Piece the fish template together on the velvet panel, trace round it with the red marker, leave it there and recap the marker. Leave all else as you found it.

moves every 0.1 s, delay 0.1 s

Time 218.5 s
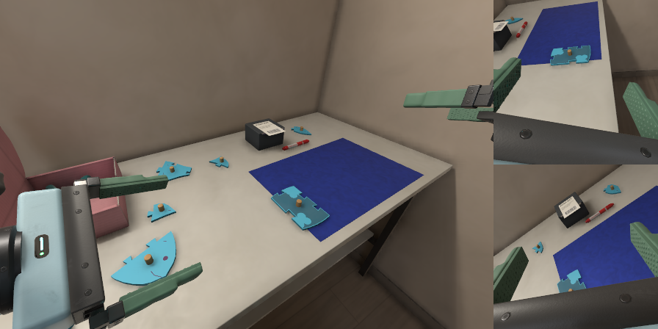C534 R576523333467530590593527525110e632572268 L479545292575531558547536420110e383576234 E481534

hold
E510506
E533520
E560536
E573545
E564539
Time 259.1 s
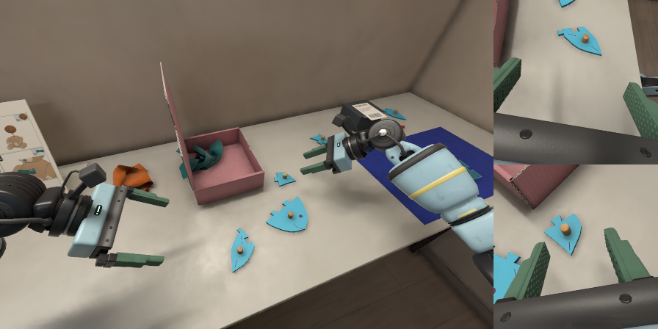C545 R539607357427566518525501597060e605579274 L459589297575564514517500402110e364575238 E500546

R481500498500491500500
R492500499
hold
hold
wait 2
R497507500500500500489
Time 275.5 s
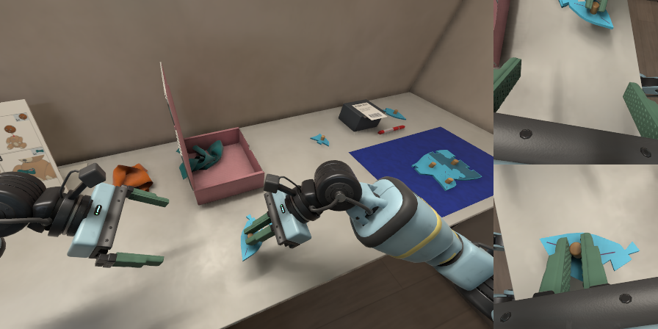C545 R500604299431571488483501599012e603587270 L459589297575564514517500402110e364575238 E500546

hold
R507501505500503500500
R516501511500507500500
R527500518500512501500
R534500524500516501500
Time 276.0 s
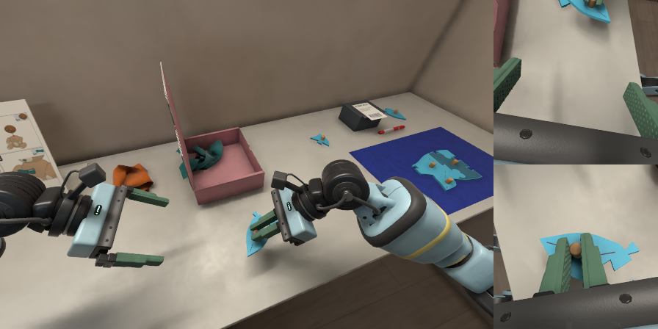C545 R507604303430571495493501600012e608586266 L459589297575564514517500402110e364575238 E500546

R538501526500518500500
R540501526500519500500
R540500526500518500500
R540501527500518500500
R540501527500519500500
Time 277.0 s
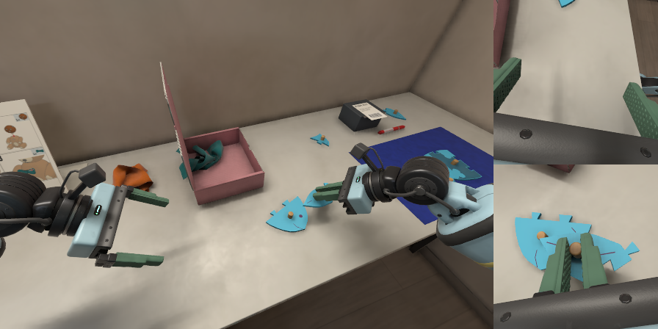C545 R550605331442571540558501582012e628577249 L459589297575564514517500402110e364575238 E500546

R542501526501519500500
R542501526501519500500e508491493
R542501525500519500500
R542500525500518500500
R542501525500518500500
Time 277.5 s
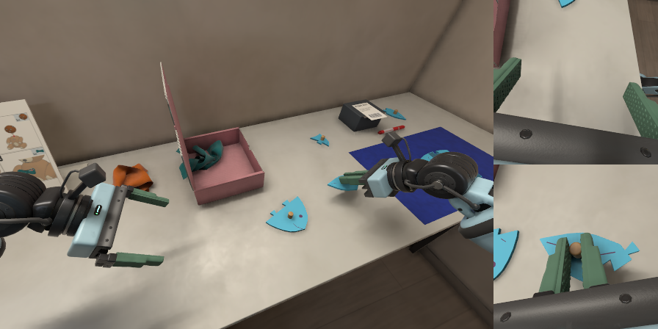C545 R573605345459571558582500557012e632573245 L459589297575564514517501402110e364575238 E500546

R542501525500518499500
R542500525500519499500
R542500524500519500500
R542500524501518500500
R543500524501518499500
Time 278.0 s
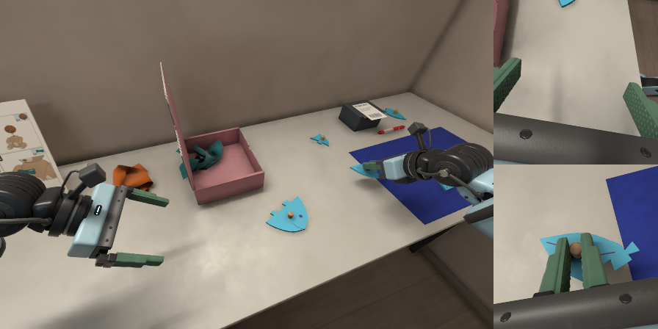C545 R596606358481571568596500527012e630574248 L459589297575564514517500402110e364575238 E500546

R543500524500519499500
R542501523500519500500
R542500523500518500500
R542501523500518499500
R540505521500518499500
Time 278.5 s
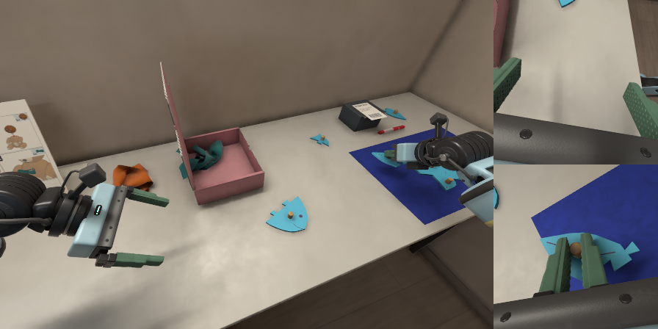C545 R619606370506571570600499493012e626575256 L459589297575564514517501402110e364575238 E500546

R534510518500516500500
R521512511501509500500
R507512504
R500509500500500499500
R499503500
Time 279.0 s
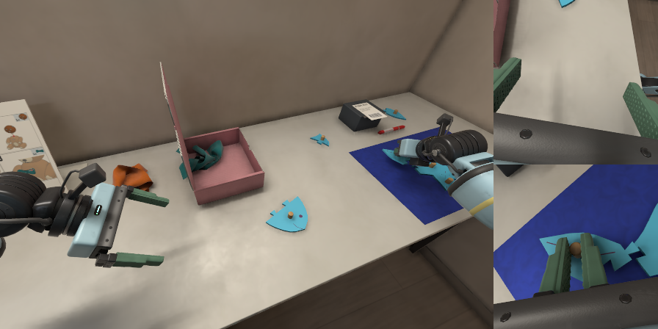C545 R628612375516571569598499478012e621577260 L459589297575564514517501402110e364575238 E500546

hold
hold
R505501499
R509503498
R509509498
R506513498
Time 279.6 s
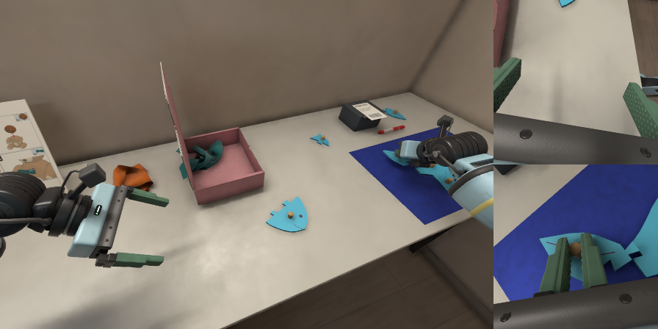C545 R631613374516571569598499478012e622577260 L459589297575564514517500402110e364575238 E500546

R503512499
R501509500
hold
hold
hold
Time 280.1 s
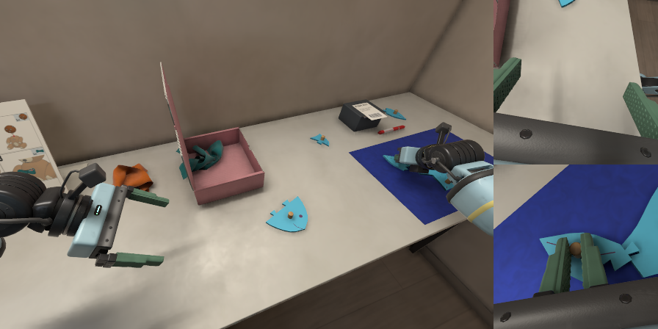C545 R632618374516571569598499478012e621578259 L459589297575564514517500402110e364575238 E500546

hold
R500501500
R500502500499501500500
R500504500
R500505500
R500505499
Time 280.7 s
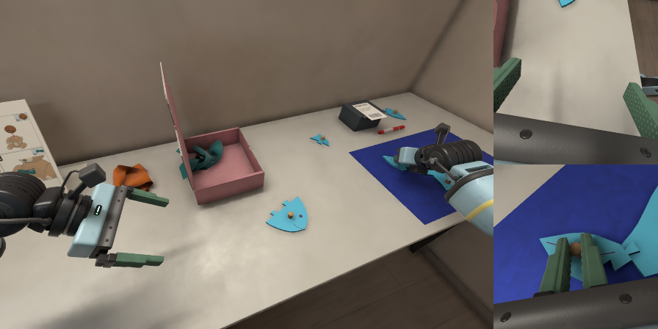C545 R632619374517572568597498478012e621578260 L459589297575564514517500402110e364575238 E500546

R500503499
R500502500
hold
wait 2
R499501500
R500500500500499500520
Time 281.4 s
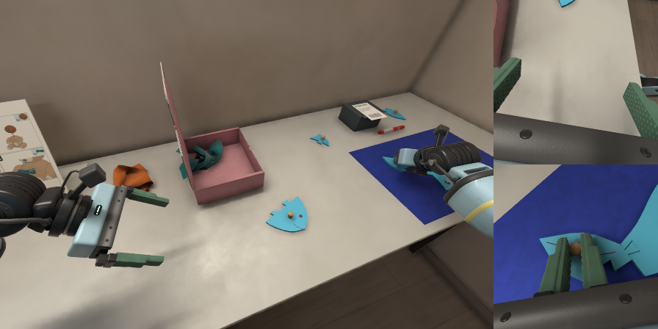C545 R632619374517571568597498478012e621578260 L459589297575564514517500402110e364575238 E500546

hold
hold
hold
R500498500
R500494500
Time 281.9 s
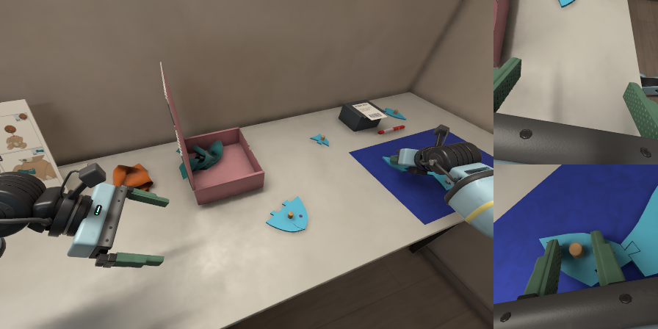C545 R632619374516571568598498478032e621578259 L459589297575564514517500402110e364575238 E500546

R499489499
R498479494
R495472488500500500506
R482474481500496500500
R467483476499491501514
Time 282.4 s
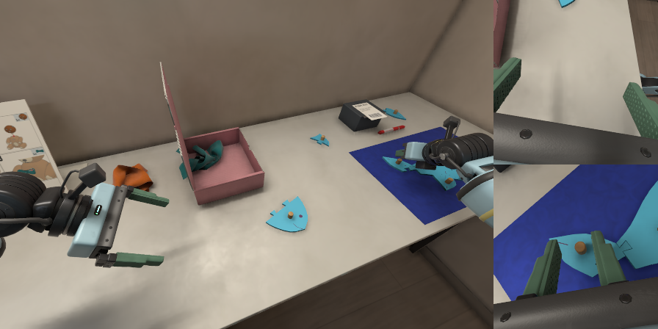C545 R629608369515571569598498480038e626575255 L459589297575564514517500402110e364575238 E500546

R456492474499488501500
R452498475500487500508
R451501476500487500500e508498485
R451501476499486501509e507497488
R450502475499486501500e505499490
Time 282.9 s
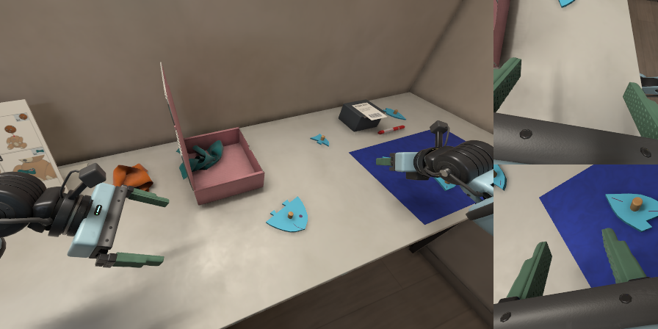C545 R604606356499571570600499503064e631574246 L459589297575564514517500402110e364575238 E500546

R450502475500486501508
R451501476500486500500
R451501476500486500509
R450502475499486501500
R451501475499487501509
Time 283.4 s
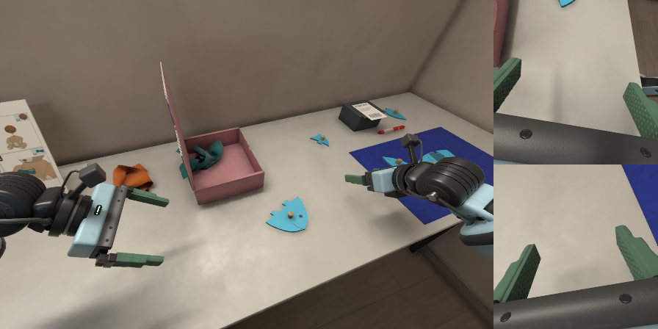C545 R575606342479572567595500531088e631576243 L459589297575564514517500402110e364575238 E500546

R451500475500487500500
R452501475500487500508
R451501475500486501500e492508507
R452501475500486501508
R453500475500487500500
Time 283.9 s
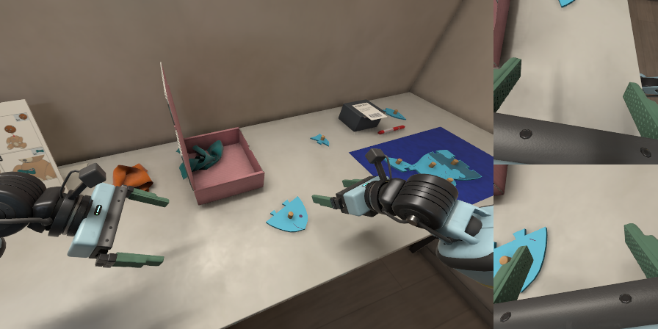C545 R551607330464571560586500551107e627581246 L459589297575564514517500402110e364575238 E500546

R455500476500488500503
R466500482500490500500
R477501488500493500500
R489500494
hold
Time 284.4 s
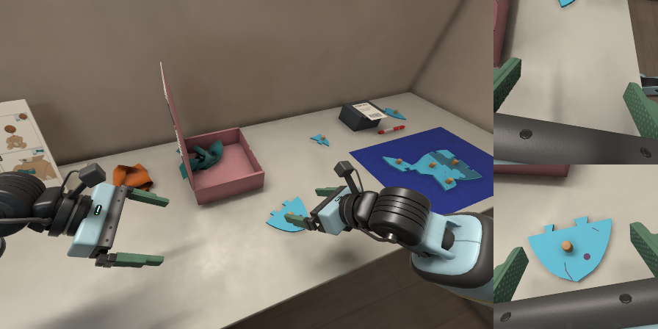C545 R535607321456571555577499563110e621586250 L459589297575564514517500402110e364575238 E500546

hold
hold
R496506501500500500468
R492513501500500500460
R489518501499499501460
R489519501500499500460
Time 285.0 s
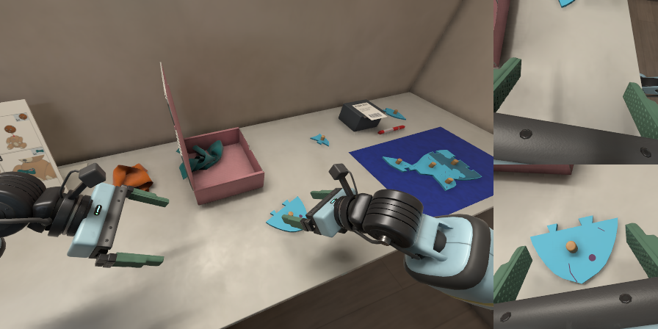C545 R533610322456571554577500563087e619589250 L459589297575564514517500402110e364575238 E500546

R491519502500500500460
R494517503500500500469
R497512503
R498508502
hold
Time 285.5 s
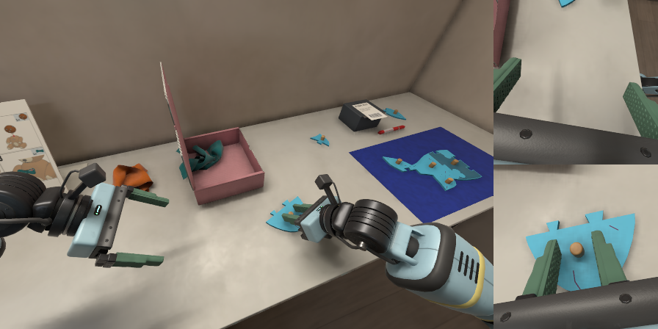C545 R529619323455571554577500564034e615593249 L459589297575564514517500402110e364575238 E500546

hold
hold
R500500501500500500466
hold
R500500500
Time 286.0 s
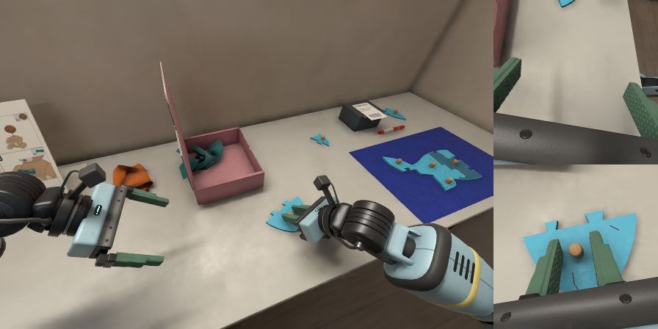C545 R529619323455571554577500564016e615593249 L459589297575564514517500402110e364575238 E500546

hold
hold
hold
R500497500e502496502
R500493500
R501486499
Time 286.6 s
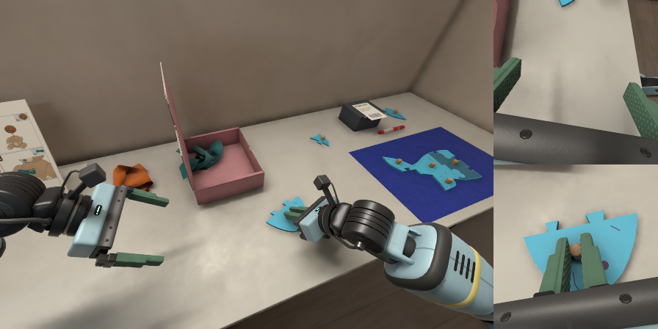C545 R529618323455571554577500564012e616592250 L459589297575564514517501402110e364575238 E500546

R503481497
R506475493500499500500
R510471487500496501500
R513471484501492501500
R512476484501486502500
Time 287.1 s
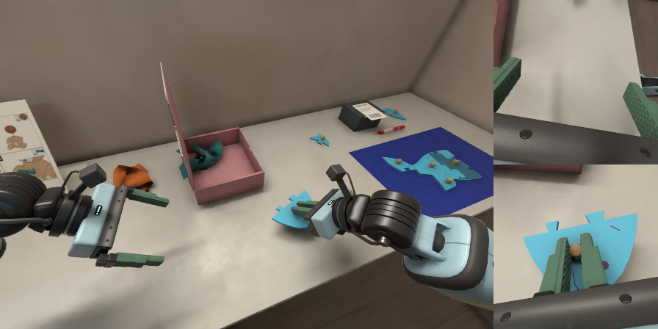C545 R534604317450570550571500570012e622585249 L459589297575564514517500402110e364575238 E500546

R510481486501483502500
R509484488501483502500
R508486488501483502500
R509487488501483502500
R509487489501483503500
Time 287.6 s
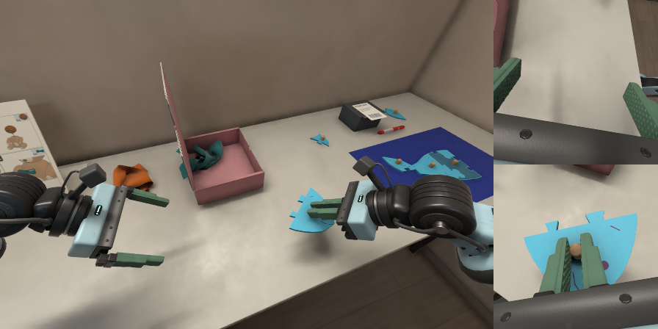C545 R538596311435568535548501588012e633572244 L459589297575564514517500402110e364575238 E500546

R508487489501483503500
R507489491501486502500
R505492493501490501500
R503496496500494501500
R501498498
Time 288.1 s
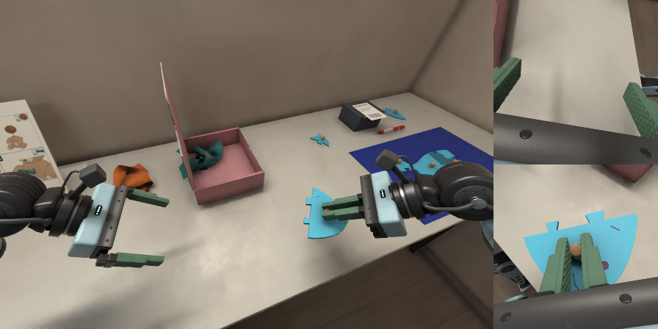C545 R541591307427565520527502596012e636568242 L459589297575564514517500402110e364575238 E500546

R500499500500499500500
hold
hold
hold
B500497499
B500493497
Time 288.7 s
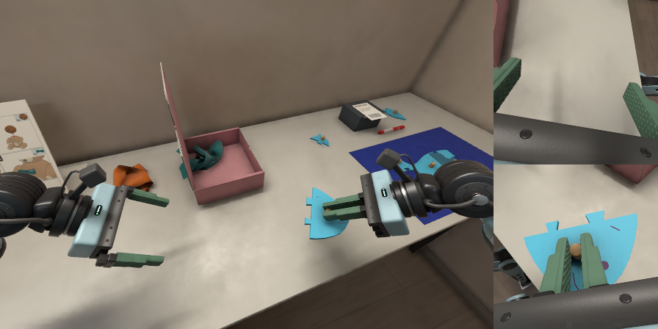C545 R541591307426565519526502596012e636568242 L459589297575564514517500402110e364575238 E500546

B500488496
B500484495
B501481495
B501478494
B501475492
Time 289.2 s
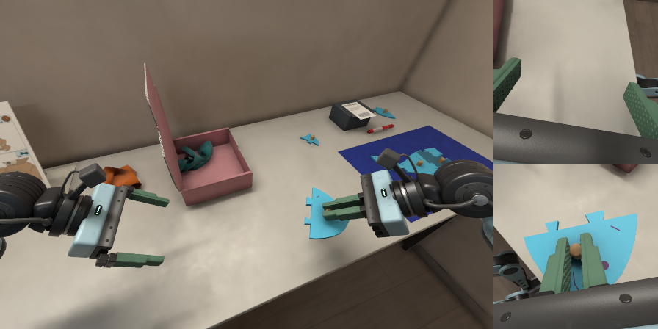C545 R541591307426565519527502596012e636568242 L459589297575564514517500402110e364575238 E500546

B500471491
B500469491
B500467491
B501465489
B501463489
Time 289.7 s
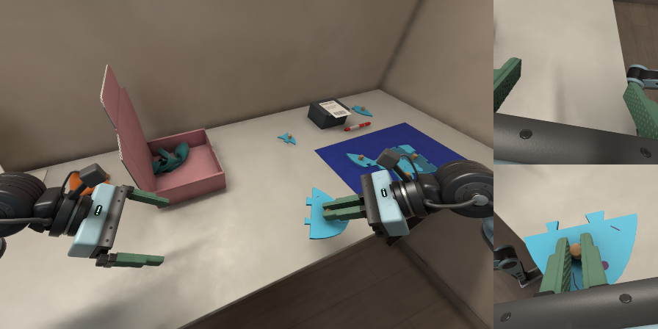C545 R541591307426565519527502596012e636568242 L459589297575564514517500402110e364575238 E500546

B501462489
B500462489
B500461488
B501461488
B501462489
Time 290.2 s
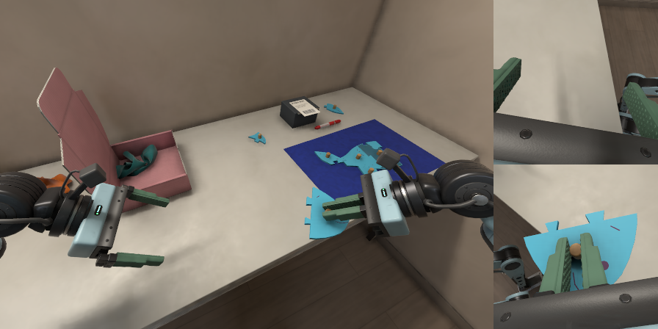C545 R541591307426565519527501596012e635568243 L459589297575564514517501402110e364575239 E500546

B501463489
B500464489
B500465490
B501467491
B501470491
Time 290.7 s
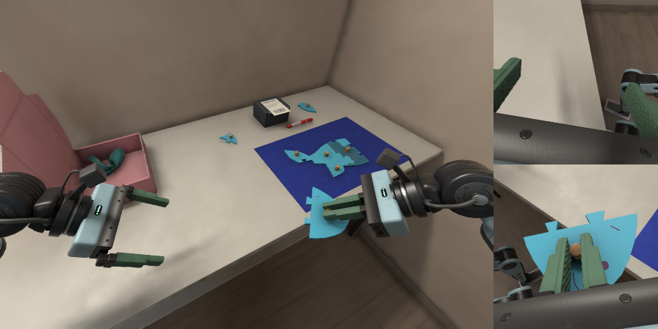C545 R541591307426565519526502596012e635568243 L459589297575564514517501402110e364575239 E500546

B501473491
R499500499 B500476493
B500479494
B500483495
B501486496
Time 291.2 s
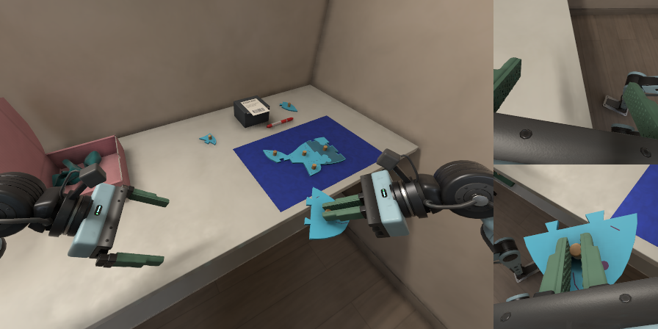C545 R541591307426565519526502596012e635568242 L459589297575564514517501402110e364575238 E500546

B501490497
B500494498
B500497499
B505497498
B515492495
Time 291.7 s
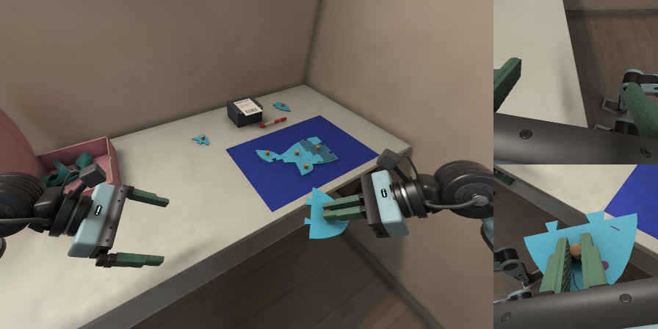C545 R541591307426565519527501596012e636568243 L459589297575564514517501402110e364575239 E500546

B525486491
B534480488
B542475485
B548472482
B553469481
